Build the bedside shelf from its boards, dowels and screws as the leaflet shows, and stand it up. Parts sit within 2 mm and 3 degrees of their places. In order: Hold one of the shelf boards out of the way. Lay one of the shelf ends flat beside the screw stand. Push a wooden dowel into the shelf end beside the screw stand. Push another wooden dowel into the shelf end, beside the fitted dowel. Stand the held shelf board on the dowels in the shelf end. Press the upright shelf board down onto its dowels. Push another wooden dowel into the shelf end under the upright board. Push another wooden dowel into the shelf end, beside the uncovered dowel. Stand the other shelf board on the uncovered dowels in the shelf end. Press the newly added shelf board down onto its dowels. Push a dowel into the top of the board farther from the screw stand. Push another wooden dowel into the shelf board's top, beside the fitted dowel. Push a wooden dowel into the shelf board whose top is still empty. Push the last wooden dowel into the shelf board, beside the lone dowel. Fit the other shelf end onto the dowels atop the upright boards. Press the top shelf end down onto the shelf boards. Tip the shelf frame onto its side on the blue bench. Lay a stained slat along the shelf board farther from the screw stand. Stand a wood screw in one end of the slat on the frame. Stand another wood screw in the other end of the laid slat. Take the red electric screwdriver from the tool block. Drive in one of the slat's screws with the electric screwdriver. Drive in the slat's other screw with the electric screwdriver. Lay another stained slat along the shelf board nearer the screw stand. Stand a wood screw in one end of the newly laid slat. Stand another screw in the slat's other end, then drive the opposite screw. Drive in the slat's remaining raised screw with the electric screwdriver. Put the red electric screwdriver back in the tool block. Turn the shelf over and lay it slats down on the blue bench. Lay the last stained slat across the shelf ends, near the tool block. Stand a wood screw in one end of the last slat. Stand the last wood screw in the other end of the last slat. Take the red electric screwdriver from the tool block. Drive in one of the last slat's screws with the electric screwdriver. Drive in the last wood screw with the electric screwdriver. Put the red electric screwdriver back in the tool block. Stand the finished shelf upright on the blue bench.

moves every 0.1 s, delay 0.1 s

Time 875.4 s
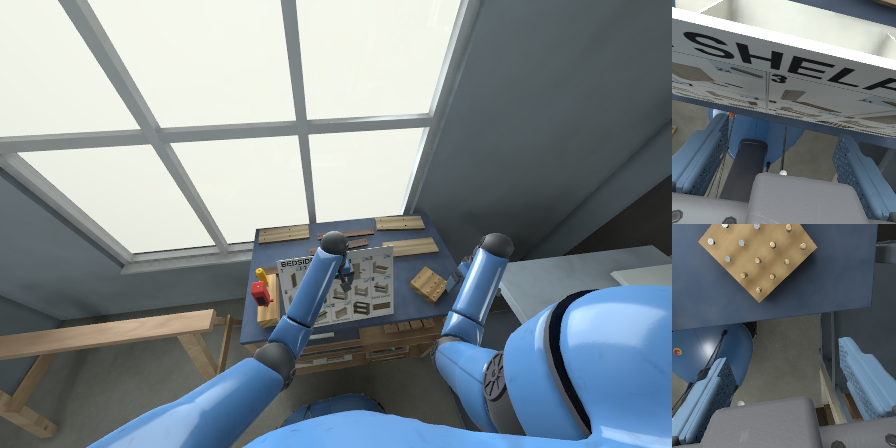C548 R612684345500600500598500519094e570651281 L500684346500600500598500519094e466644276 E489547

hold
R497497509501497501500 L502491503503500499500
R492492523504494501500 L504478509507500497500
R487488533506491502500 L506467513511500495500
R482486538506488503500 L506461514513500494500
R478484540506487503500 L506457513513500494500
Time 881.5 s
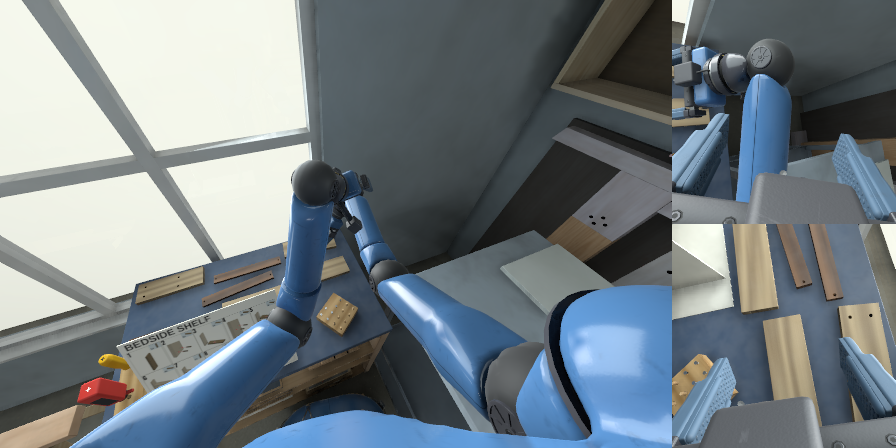C547 R480666386442579481465497594094e535626320 L511596366532566568589454503094e477628293 E489547

hold
R500503499e500504500 L500503499e500504500
R498508499e500509500 L498508498e500509500
R498513499e500514500 L498513499e500514500
R499518500e500518500 L499518500e500518500
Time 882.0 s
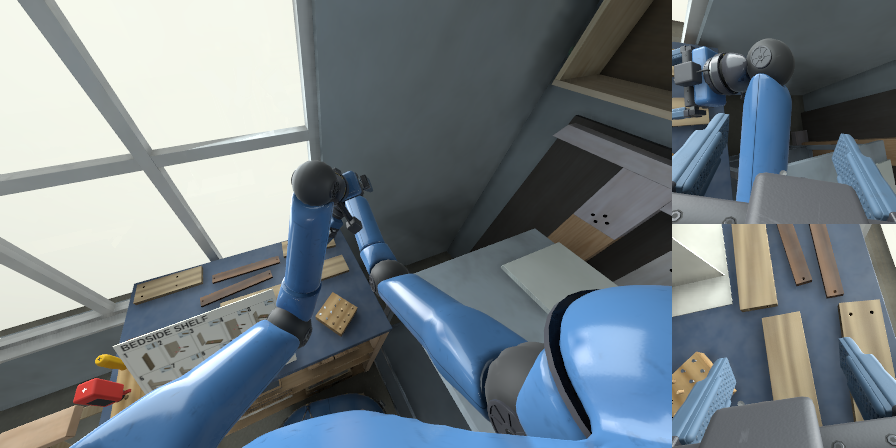C548 R480667386442579481465497594094e534626320 L511597366532566568589454503094e476627292 E489547

R501523500e500521500 L500523501e499522499
R501526500e500521500 L501526501e498524497
R501523500e500520500 L501523500e499522498
R500520500e500520500 L500519499e500520500
R500519499e500520500 L500519499e501520500
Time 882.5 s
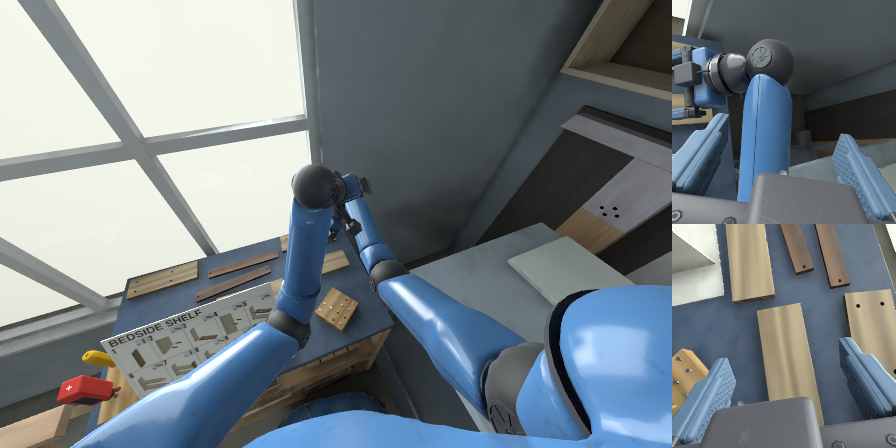C548 R480668385442579481465497594094e534625319 L511599366532566568589454503094e475628291 E489547

R499518499e500520500 L500518499e501519501
R500519500e500520500 L500519499e500520501
R500520500e500520500 L500520500e500520500
R500519500e500520500 L500519500e500519500
R500519500e500520500 L500519500e500520500
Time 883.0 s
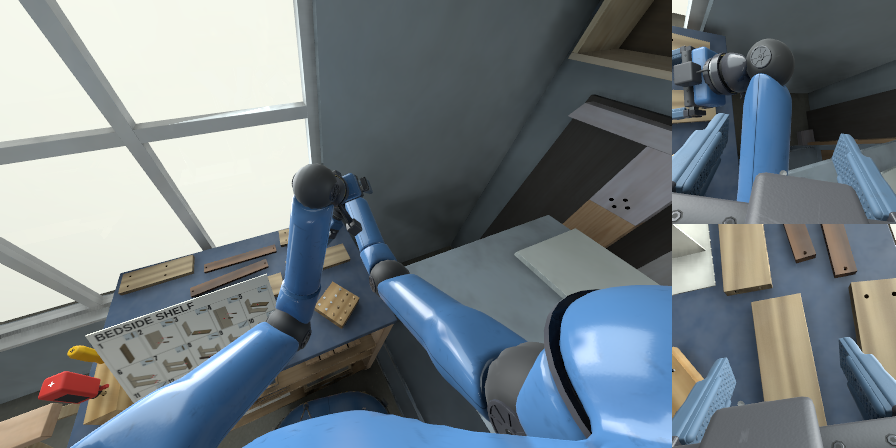C548 R480668386442579481465497594094e534625319 L511598366532566568589454503094e475628291 E489547

R500519500e500520500 L500520499e500520500
R500520499e500520500 L500520499e500520500
R500519499e500520500 L500519500e500519500
R500519500e500520500 L500518500e500519501
R500520500e500520500 L500520500e500520500
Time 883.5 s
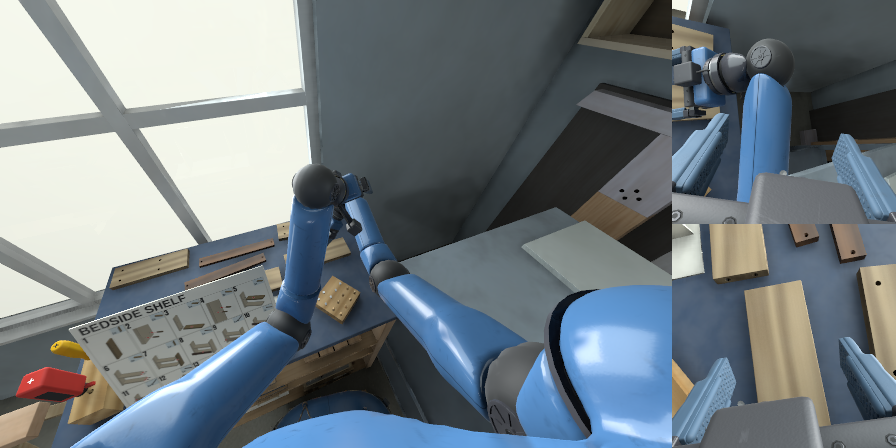C548 R480668386442579481465497594094e534625319 L511598366532566568589454503094e475628291 E489547

R500520500e500520500 L500520500e500520500
R500519500e500520500 L500520499e500520500
R500518500e500520500 L500518499e500519501
R500516499e500520500 L500516500e501517502
R500511499e500517500 L500511500e502513504
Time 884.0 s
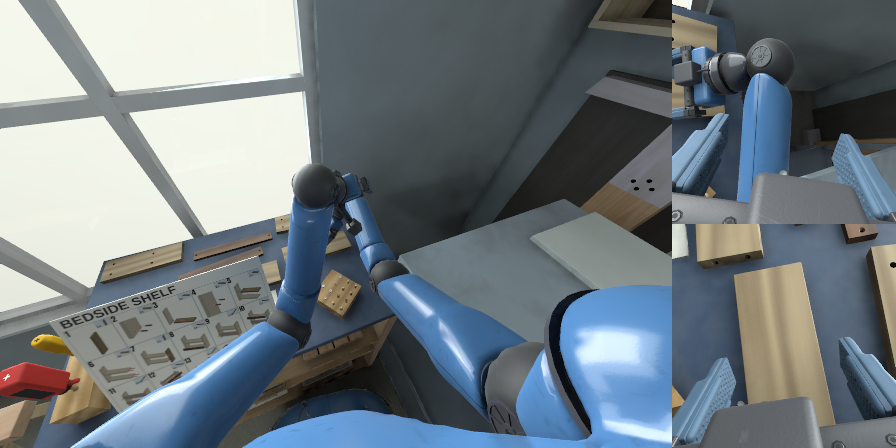C548 R480668386442579481465497594094e534625320 L511598366532566568589454503094e475628291 E489547

R500506500e500510500 L500506499e501508502
hold
hold
hold
L500500500
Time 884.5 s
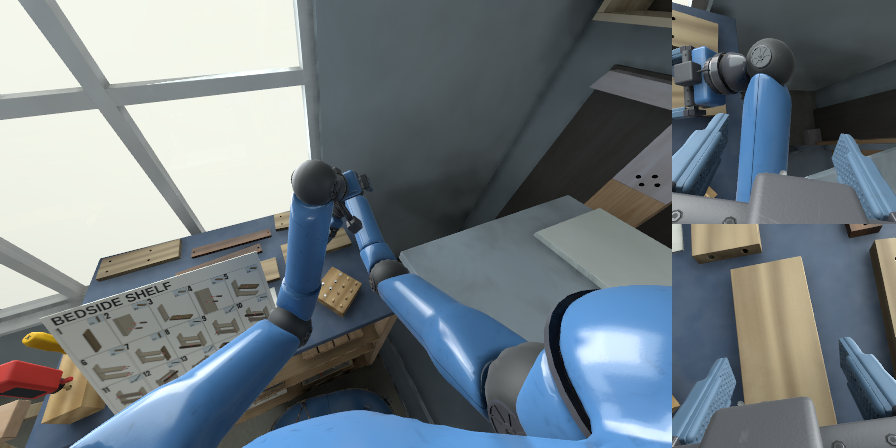C548 R480666386442579481465497594094e534626320 L511596366532566568589454503094e476628292 E489547

hold
R500501498499500501500
R499502495497499502500
R499502495496499502500
hold
hold
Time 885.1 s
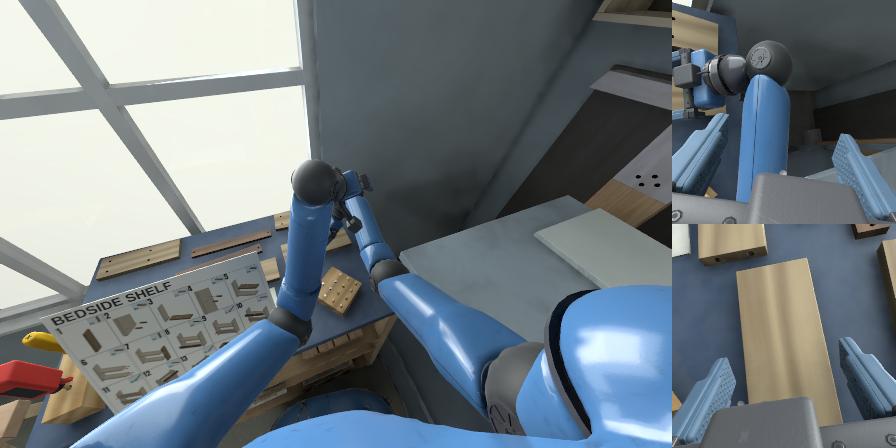C548 R480667384440577478464500593094e535626320 L511596366532566568589454503094e476628292 E489547

hold
R499509499
R499519499
R499519499
R500513500
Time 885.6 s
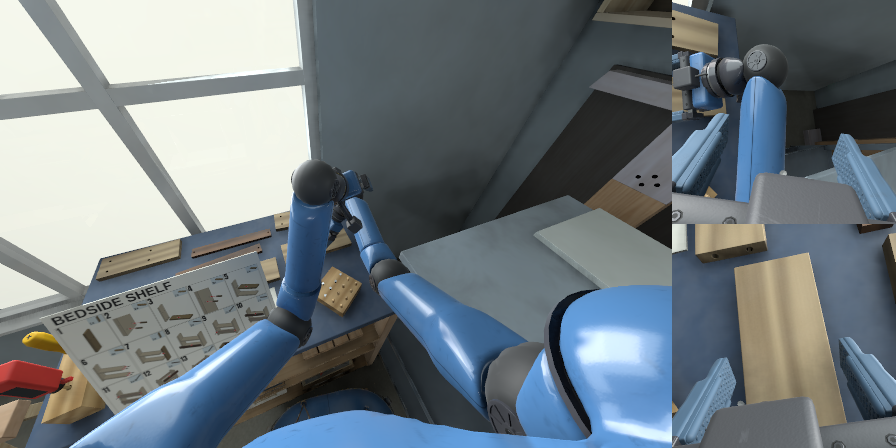C548 R479671384440577477464500593094e535626320 L511596366532566568589454503094e476628292 E489547

R500511500
R500510500
R500505499
hold
R500500500
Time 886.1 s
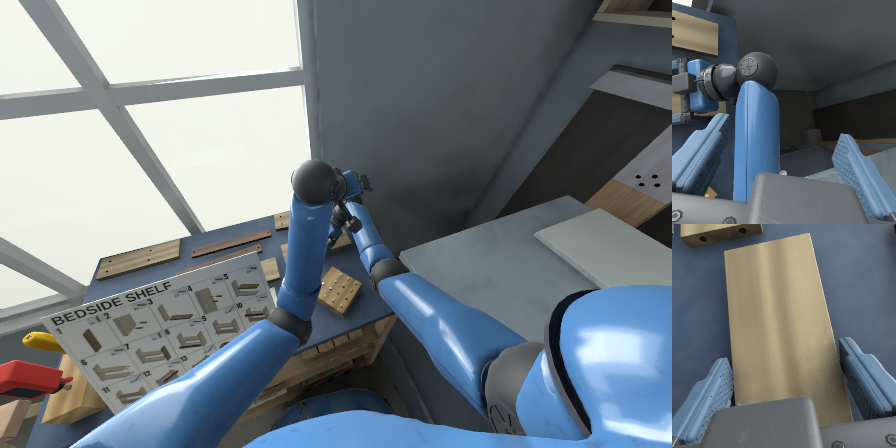C548 R479677384440577477464500593094e534626320 L511596366532566568589454503094e476628292 E489547

R500500500500499499460
R500500500500499500460
R500500500500500500460
hold
hold
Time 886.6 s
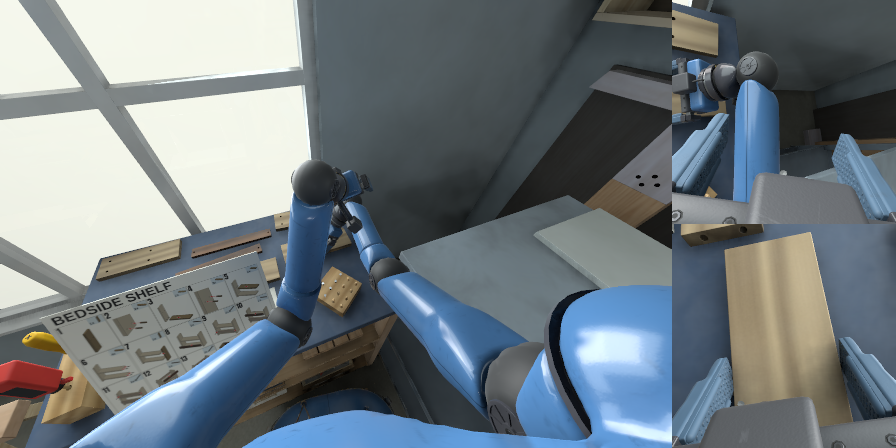C548 R480677384441577477464500593089e534625320 L511596366532566568589454503094e476628292 E489547

R500499499500500500490
R500498499500500500490
R500492500500500500490
R500485500
R500482500
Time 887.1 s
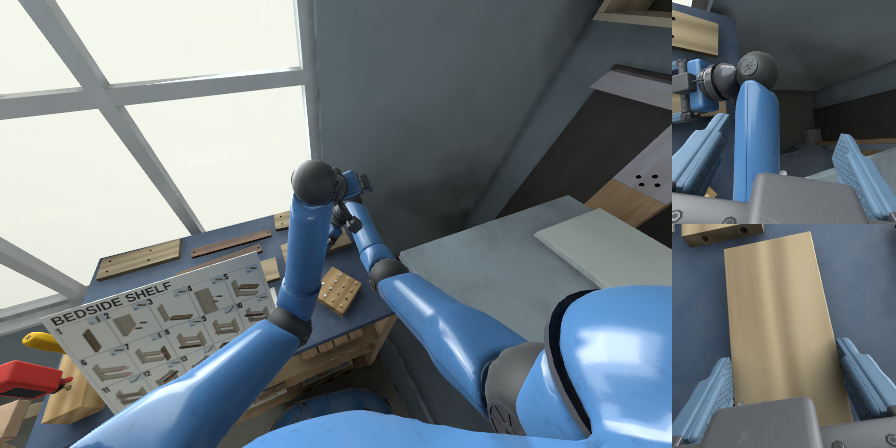C548 R480676384441577477464500593089e534626320 L511597366532566568589454503094e476628292 E489547

R500483500
R500489500
R500496499
hold
R500499500
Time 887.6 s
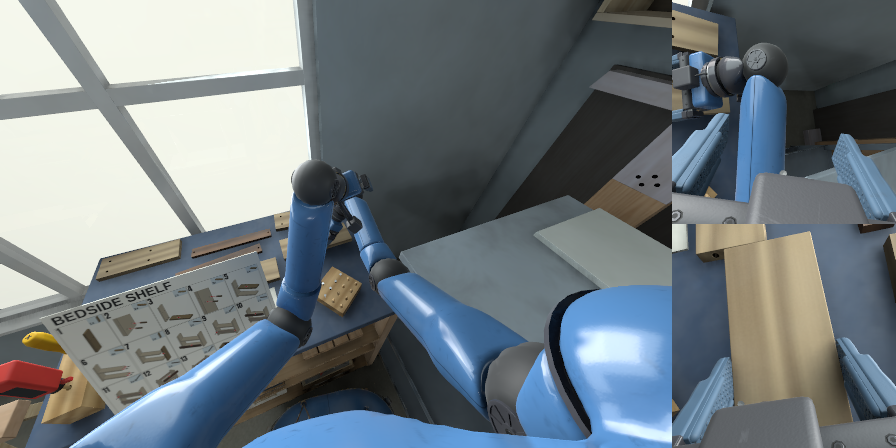C548 R480670384441577477464500593089e534626320 L511596366532566568589454503094e476628292 E489547

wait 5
R500499499
hold
hold
hold
R496485502503499501500 L492486502503499498500
R491470505506499502500 L485472505506497497500
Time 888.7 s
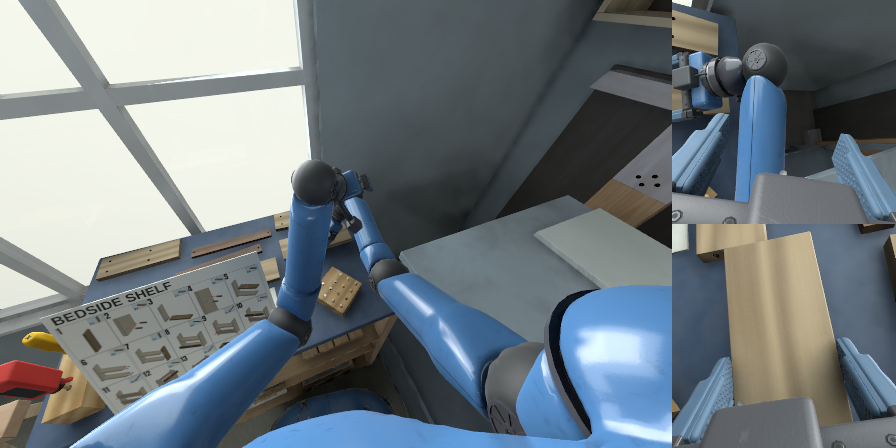C548 R479670384441577477464500593089e534626320 L511596366532566568589454503094e476628292 E489547

R489461507507498503500 L480463506507496496500
R488457507508498503500 L477459507508496495500
R488454506509498503500 L476457508509495495500
R488453506509498504500 L476456508509495495500
R487452506509497504500 L475455508509495494500
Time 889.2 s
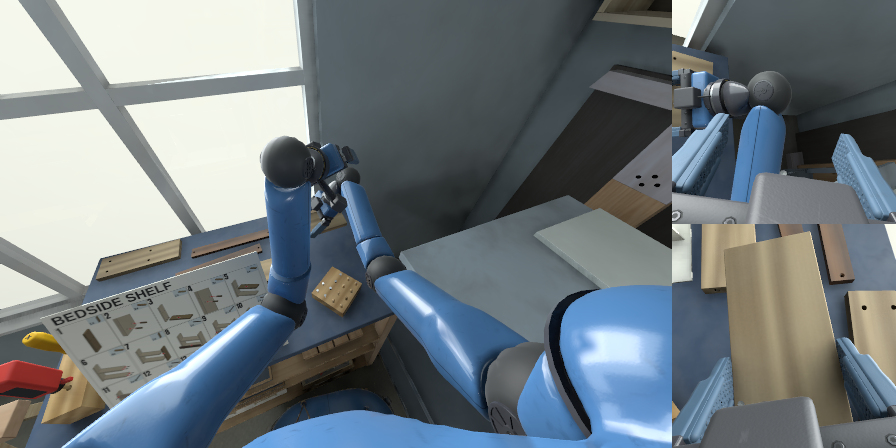C548 R474649387438577486461485591089e532624321 L500577370531553579585447502094e473621300 E489547

R487451505510497504500 L475455508509495494500
R487451505510497504500 L475455508509495495500
R487451505510497504500 L475456508509495495500
R487451506510498503500 L477459507509495495500
R487451506510498503500 L479461506508496496500
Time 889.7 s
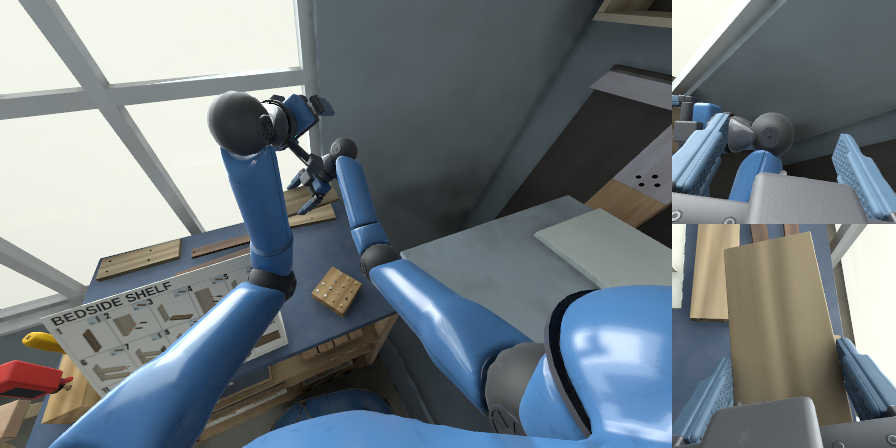C548 R466622391432574497458465584089e528616326 L486552375528536589578438500094e466609310 E489547

R487451506510497504500 L482466505507497496500
R488453506510497504500 L485473504506497497500
R489456506509498504500 L492485502
R489459506508499503500 L498495500501499499500
R491464505506499503500
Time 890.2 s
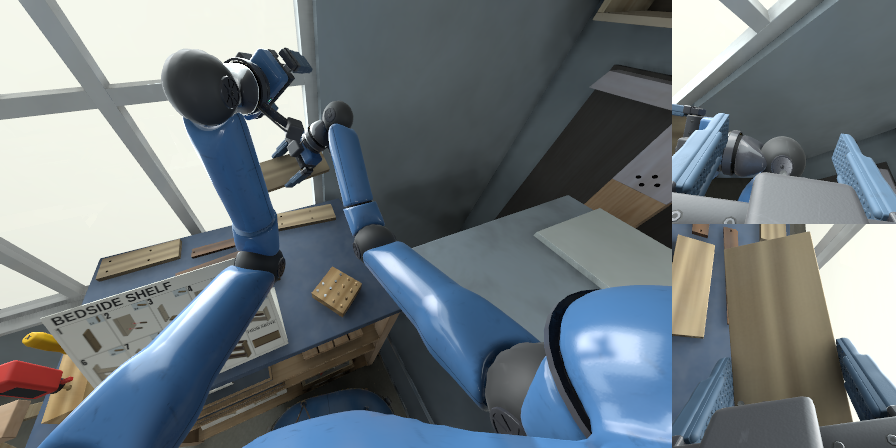C548 R459596394428569507457448574089e524604331 L477536377525524594574433497094e461601315 E489547

R493471503505499502500
R496483502504499501500
hold
hold
hold
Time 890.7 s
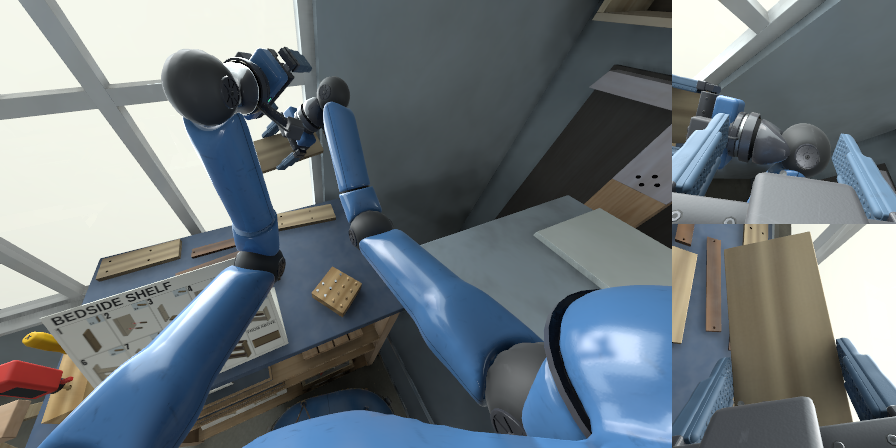C548 R456584396426566511457441569089e521597333 L477536377524524594574433498094e462601315 E489547

hold
hold
L500499498
hold
L500499499
hold
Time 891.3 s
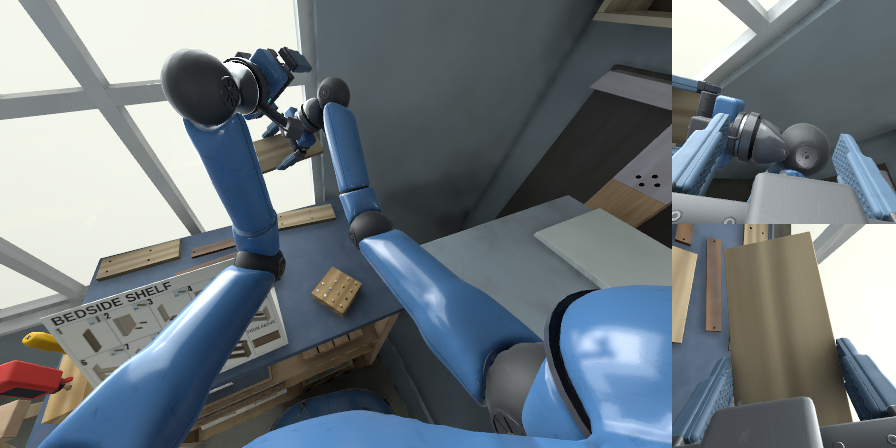C548 R456584396426566511458441569089e521597333 L477536377524524594574433498094e462601315 E489547

hold
B496500500
B484499500
B468497501
B456495501
B453494500
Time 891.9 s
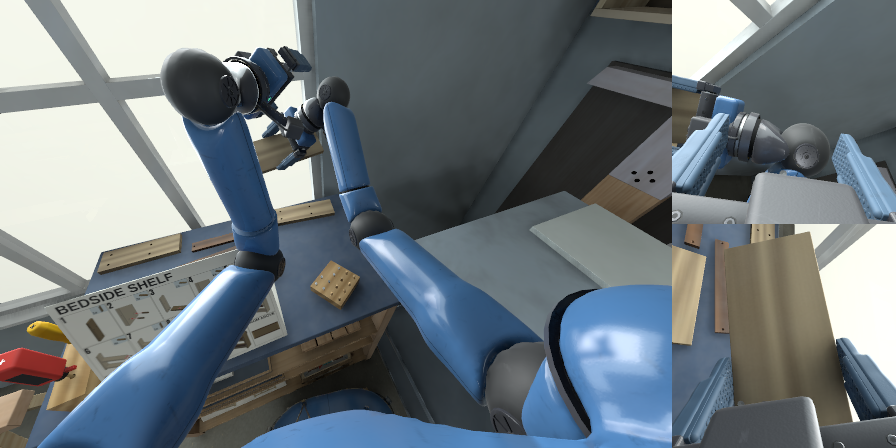C548 R456585396426567510457442569089e521597333 L477537377525524594574433498094e462601314 E489547

B457495500
R501499500 B468496501
B484498500
B497500498
B502501492
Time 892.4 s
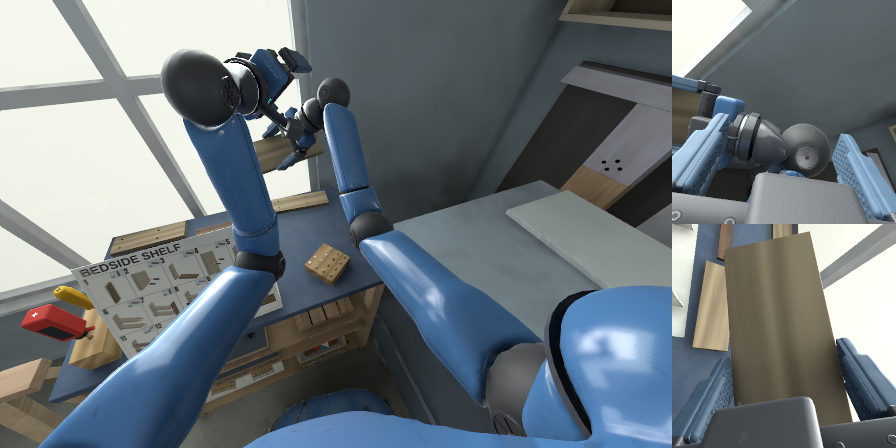C547 R456583397426566512458440568089e520598335 L477535377524523594574433497094e461602317 E489547

B502501485
B502502477
B502503470
B502503463
B502503457
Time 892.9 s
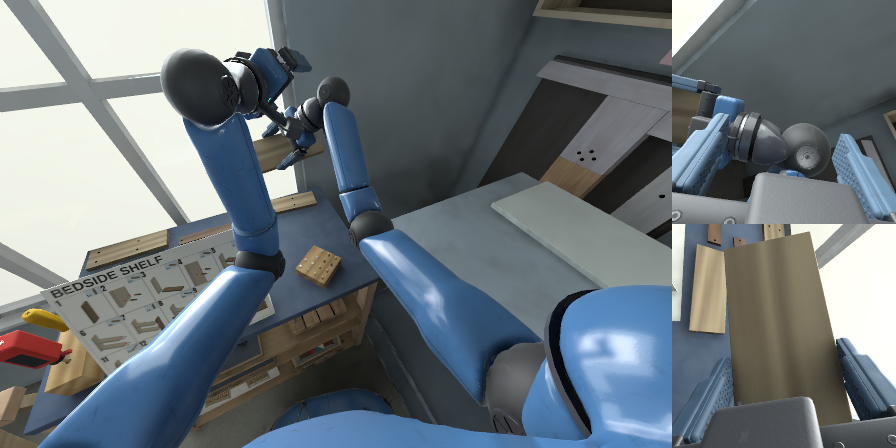C547 R456583396426566511458441568089e519597334 L477535377525523594574433497094e460601315 E489547

B504504450
B505504445
B505504440
B505505435
B505506430
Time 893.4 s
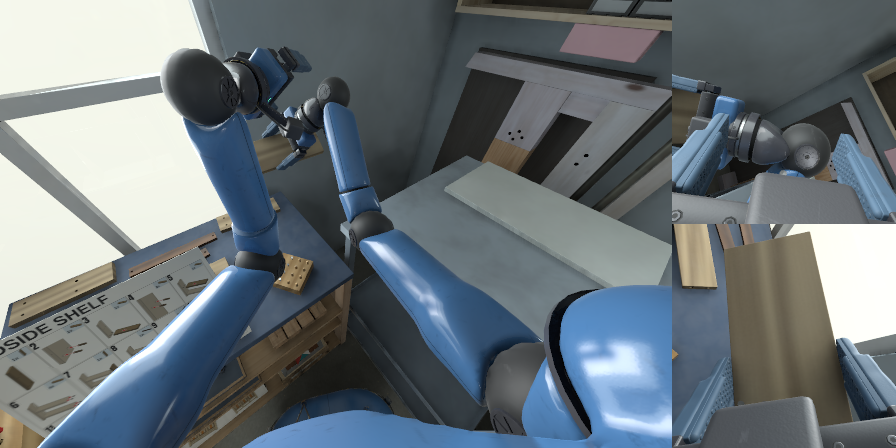C548 R456584396426566511457441569089e519597333 L477536377525524594574433498094e460601313 E489547

B505505427
B505505424
B506506422
B506507420
B506506419
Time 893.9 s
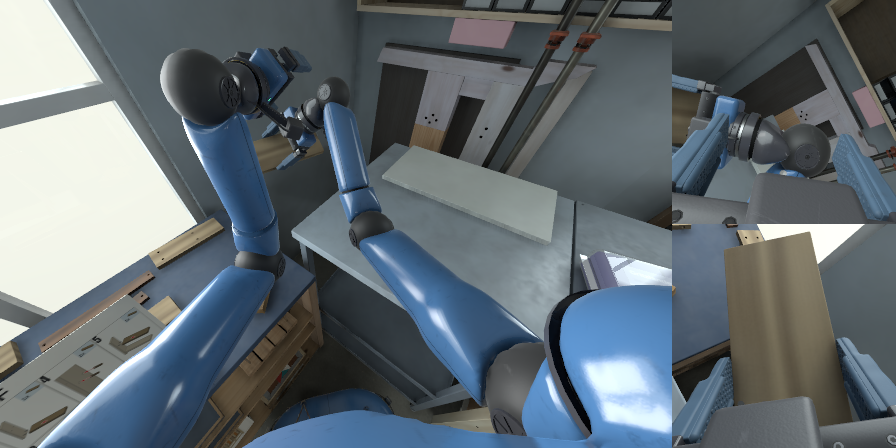C548 R456584396426566511458441569089e518597333 L477536377524524594574433498094e459601313 E489547

B506506418
B507506419
B506506420
B506506422
B506506424
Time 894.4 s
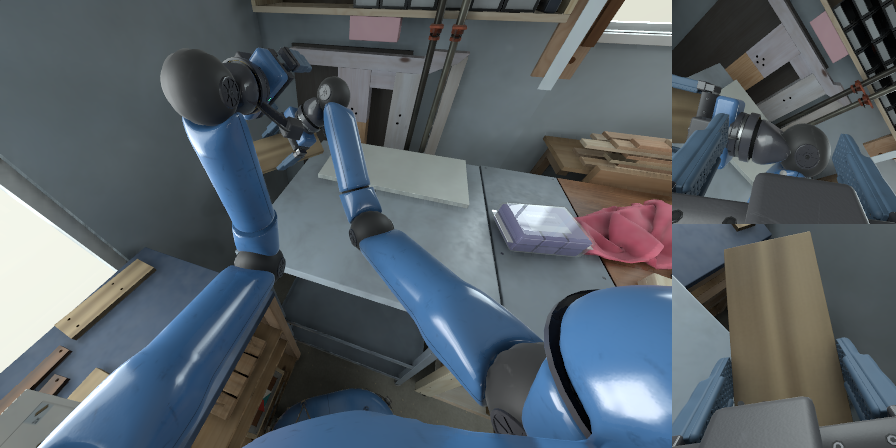C548 R456584396426566511458441569089e518597333 L477536377524524594574433498094e459601313 E489547

B506505427
B505505431
B505505435
B504505439
B504504444
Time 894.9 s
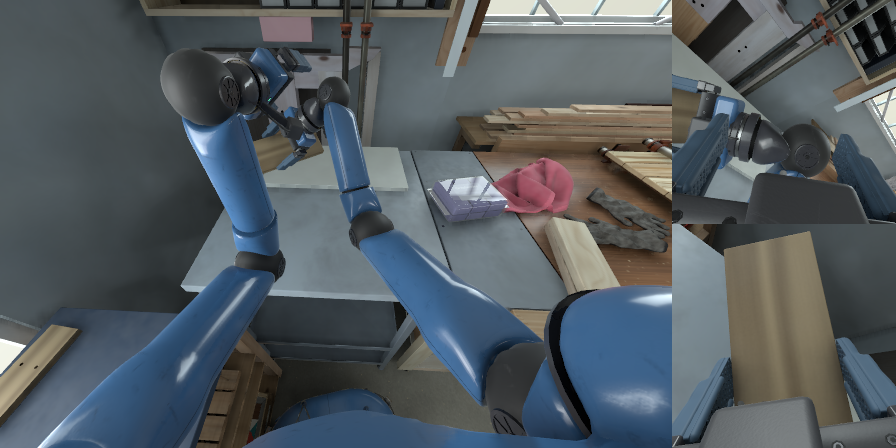C548 R456584396426566511458441569089e519597333 L477536377524524594574433498094e459601313 E489547

B504504450
B504503456
B503503463
B502503470
B501502477
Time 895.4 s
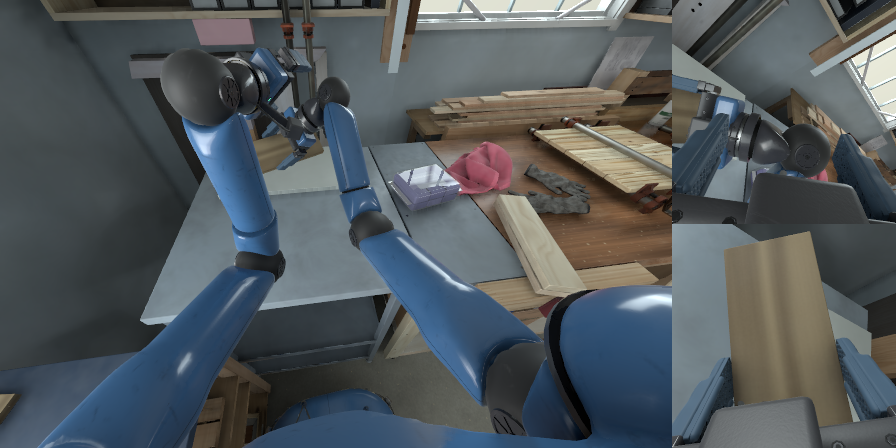C548 R456584396426566511458441569089e520597333 L477536377524524594574433498094e460601314 E489547

B501501484
B501501491
hold
hold
hold
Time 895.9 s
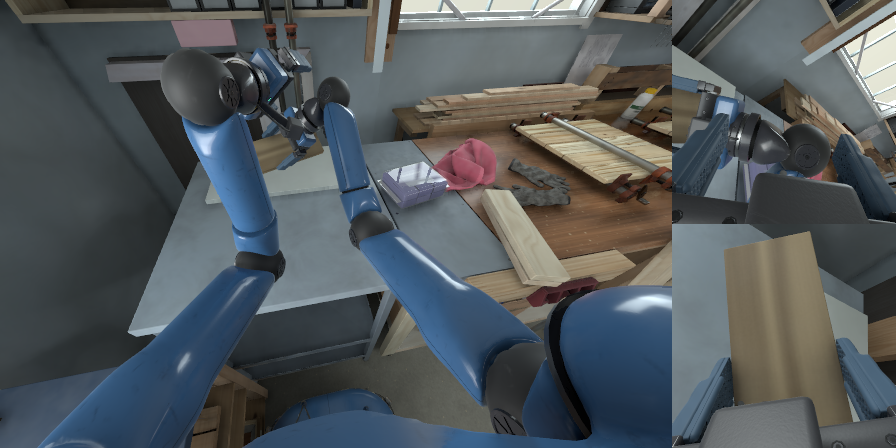C548 R456584396426566511458441569089e521597333 L477536377524524594574433498094e461601315 E489547

hold
hold
E501500
E513498
E538494
E570490
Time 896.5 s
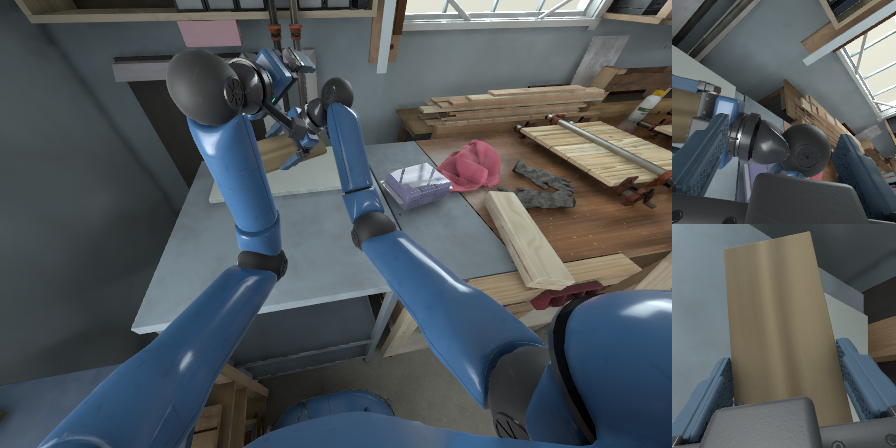C547 R461584397426566513460441570089e524597332 L482536378527524593574433495094e464601316 E491547

E602485
E627481
E643479
E648478
E641480
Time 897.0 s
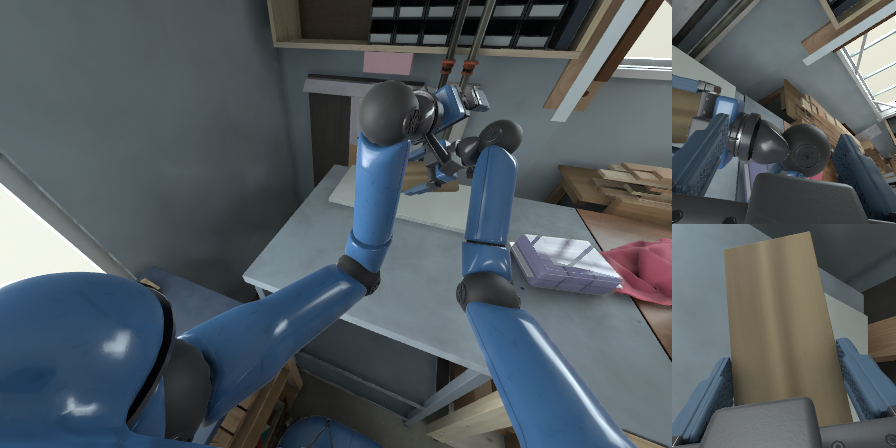C541 R578586383452566558514441579089e584599293 L581538355581524554554433449094e528604319 E531541

E624482
E597486
E564491
hold
hold
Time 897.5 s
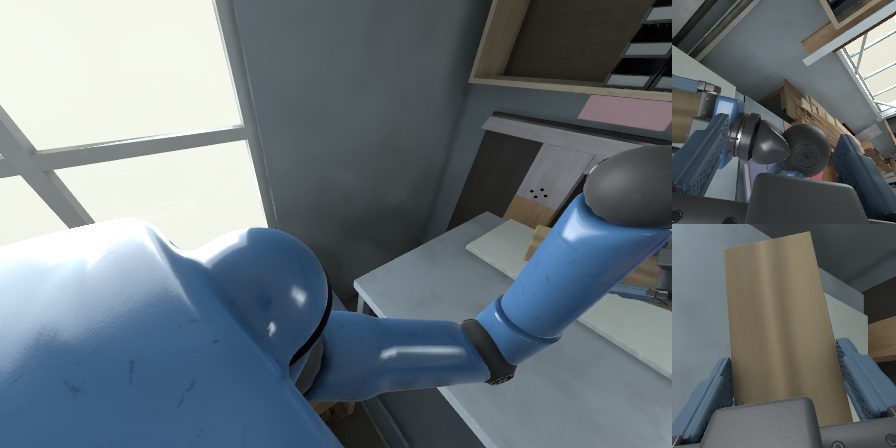C537 R642587328485566573550441563089e604601245 L631539301597524509523433430094e567605295 E559537

hold
hold
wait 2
L500500502
L502505516498497502500
L504511531497493504500
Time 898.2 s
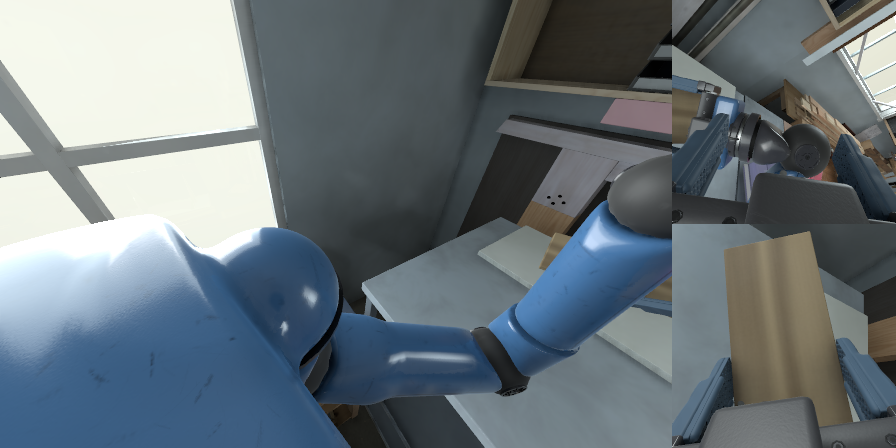C537 R644588324487566574552441562089e605601242 L633540298597524506521433429094e568605293 E561537

L504515541496491505500
L503517547495490505500
L500518550495489505500
L498519551494489506500
L496519551494489506500
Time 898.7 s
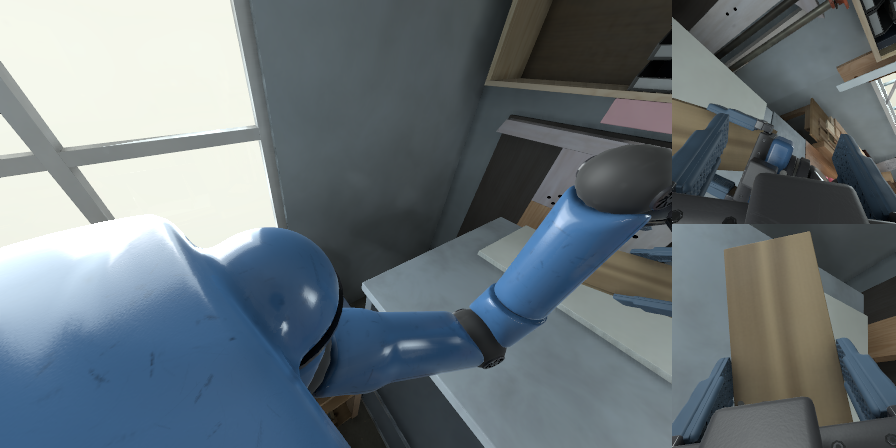C537 R644588324487566574552441562089e605601242 L635548321592534520539430440094e565607305 E561537

L494519551494489505500
L491520551494489505500
L489521551494489505500
L487521550494488504500
L484520549494488504500
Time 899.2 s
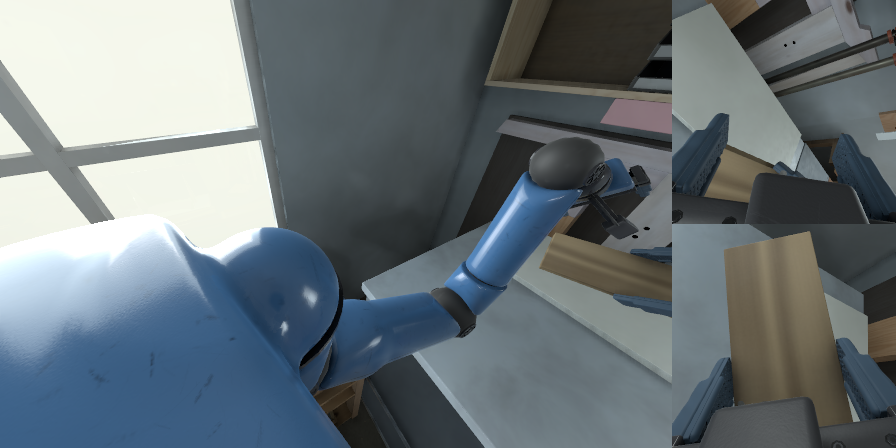C537 R644588324487566574552441562089e605601242 L631560350582546533557429459094e559608318 E561537

L482520548494489504500
L480520547494489504500
L478521546494488504500
L476521545494488503500
L474521544494489503500
